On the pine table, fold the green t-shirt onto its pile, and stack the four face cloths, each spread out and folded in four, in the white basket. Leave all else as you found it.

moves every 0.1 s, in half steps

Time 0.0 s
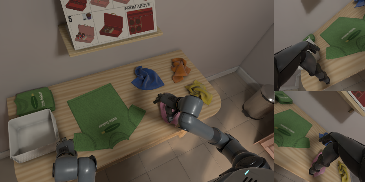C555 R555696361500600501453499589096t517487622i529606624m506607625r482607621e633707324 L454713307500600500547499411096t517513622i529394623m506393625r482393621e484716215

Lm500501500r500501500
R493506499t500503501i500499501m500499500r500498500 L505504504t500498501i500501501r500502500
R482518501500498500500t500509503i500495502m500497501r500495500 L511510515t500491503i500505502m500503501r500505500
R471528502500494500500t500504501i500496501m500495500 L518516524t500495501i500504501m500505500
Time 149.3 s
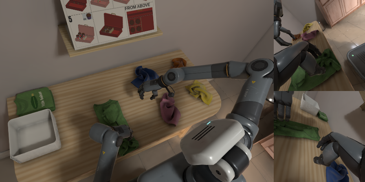C555 R538714392500600500401500512035t517521623i526572625m506572625r485572621e634623365 L509729331500600500417500444045t516484623i526422625m506422624r485422621e484722242

Le429470488
Le415460488
Le417454492
Le421450494
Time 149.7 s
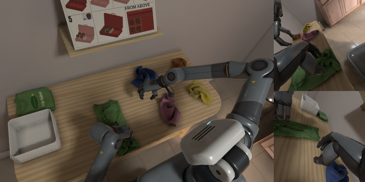C555 R538714392500600500401500512035t517521623i526572625m506572625r485572621e634623366 L509729331500600499417499444045t516484623i526422625m506422624r485422621e467714240

L500498500502500499500e425444497
L501498502e429440501
Le434436505
Le438434508
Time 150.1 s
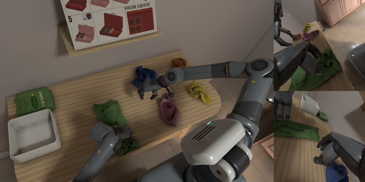C555 R538714392500600500401500512035t517521623i526572625m506572625r485572621e634623366 L509729331500600500417500444045t516484623i526422625m506422624r485422621e452701241

Le454444508
hold
hold
hold
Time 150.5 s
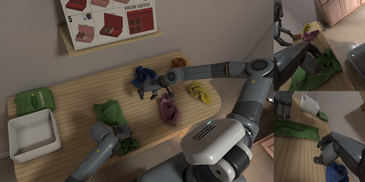C555 R538714392500600500401500512035t517521623i526572625m506572625r485572621e634623366 L509729331500600500417500444045t516484623i526422625m506422624r485422621e446694242

hold
Re504510500
Re516524500
R500500500e519532501
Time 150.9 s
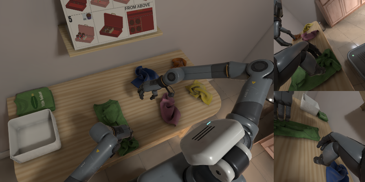C555 R538714392500600500401500512035t517521623i526572625m506572625r485572621e635625366 L509729331500600500417500444045t516484623i526422625m506422624r485422621e446694242

Re519534501
Re521536500
Re518538499
Re513536499
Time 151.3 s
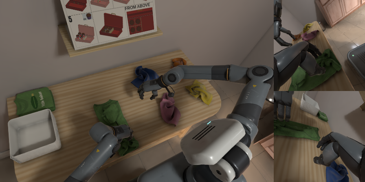C555 R538714392500600500401500512035t517521623i526572625m506572625r485572621e639633366 L509729331500600500417500444045t516484623i526422625m506422624r485422621e446694242

R499498498e515538498
Re517540497
Re511542499
Re512542498
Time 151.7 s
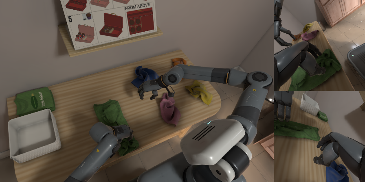C555 R539714392500600500401500512035t517521623i526572625m506572625r485572621e642641365 L509729331500600500417500444045t516484623i526422625m506422624r485422621e446694242

R497500499500498500500e512544498
Re508548498
Re510548494
Re508552493 Le497502499
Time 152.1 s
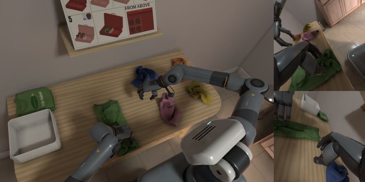C555 R538715392500600500401500512035t517521623i526572625m506572625r485572621e644651365 L509729331500600500417500444045t516484623i526422625m506422624r485422621e446694242

Re508560491
R500500500e501566490
Re500564488
R498498501501500502500e497568486
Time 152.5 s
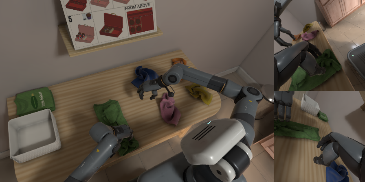C555 R538714392500600500401500512035t517521623i526572625m506572625r485572621e645664362 L509729331500600500417500444045t516484623i526422625m506422624r485422621e446694242

Re493572483
Re485576481
R499498498e479578480
R500498500e478566481
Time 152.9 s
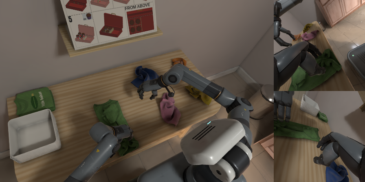C555 R538714392500600500401500512035t517521623i526572625m506572625r485572621e642681358 L509729331500600500417500444045t516484623i526422625m506422624r485422621e446694242

Re485536490
hold
hold
hold
hold
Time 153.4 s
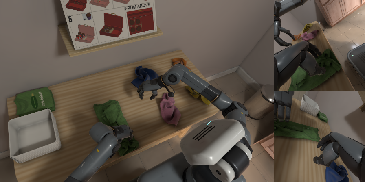C555 R539714392500600500401500512035t517521623i526572625m506572625r485572621e640685357 L509729331500600500417500444045t516484623i526422625m506422624r485422621e446694242

R500490500e500490500 L499490498e497486499
R500474500e500474500 L499474498e497470499
R500458500e500462500 L500458500e498460501
R501448497e499456503 L502450499e498456504
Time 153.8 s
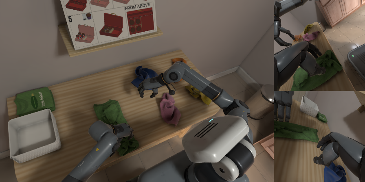C555 R538709392500600500401500512035t517521623i526572625m506572625r485572621e640680357 L508724331500600500417500444045t516484623i526422625m506422624r485422621e445689242

R499454498e498458501 L502454499e499458503
R500458500e500458500 L500458500e500460500
R500460500e500460500 L500460500e500460500
R500460500e500460500 L500460500e500460500
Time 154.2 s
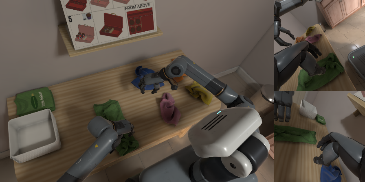C555 R539699392500600500401500512035t517521623i526572625m506572625r485572621e640671357 L509714331500600500417500444045t516484623i526422625m506422624r485422621e445680242

R500460500e500460500 L500460500e500460500
R500464500e499462498 L500464500e502462499
R500476500e500468496 L500476500e503466498
hold
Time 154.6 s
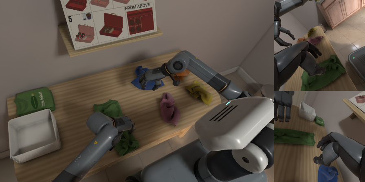C555 R538692392500600500401500512035t517521623i526572625m506572625r485572621e640663357 L509707331500600500417500444045t516484623i526422625m506422624r485422621e445671242

R500500500
hold
hold
hold
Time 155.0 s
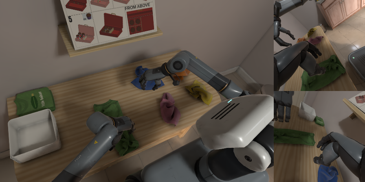C555 R538692392500600500401500512035t517521623i526572625m506572625r485572621e640663357 L509707331500600500417500444045t516484623i526422625m506422624r485422621e446671242

L502502499500494500500e523528492
L504508500500486500500e549558481
L506512499500480500500e569570475
L504514500501478502500e575564474
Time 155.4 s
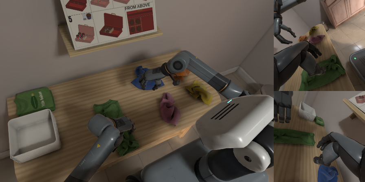C555 R538692392500600500401500512035t517521623i526572625m506572625r485572621e640663357 L509709331501600500422500437045t516484623i526422625m506422624r485422621e455681238

L504516500501476502500e573554475
L507518501500472500500e561540477
L507520501500470500500e547524478
L507520501500468500500
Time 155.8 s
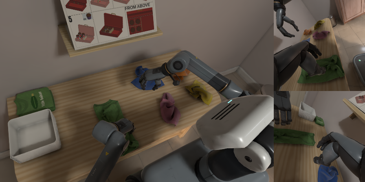C555 R538692392500600500401500512035t517521623i526572625m506572625r485572621e640663357 L511712331500600500437500423045t516484623i526422625m506422624r485422621e468690233

L509522500500468500500
L509524500500466500500
L509524500501466502500
L510524501501466502500
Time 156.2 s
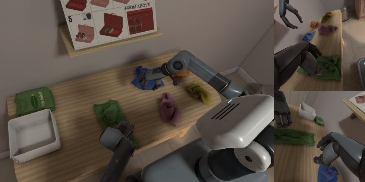C555 R538692392500600500401500512035t517521623i526572625m506572625r485572621e640663357 L512717331500600500458500409045t516484623i526422625m506422624r485422621e476693228

L510522501500466500500
L507524501500466500500
L507524501500468500500
L507522501500470500500
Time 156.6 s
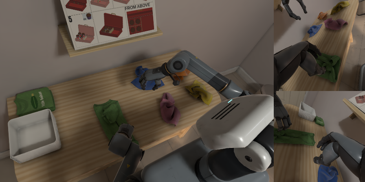C555 R538692392500600500401500512035t517521623i526572625m506572625r485572621e640663357 L514723331500600500482500402045t516484623i526422625m506422624r485422621e487695224

L507520501501472502500
L504520500501474502500
L504520500500474500500
L504520500500476500500
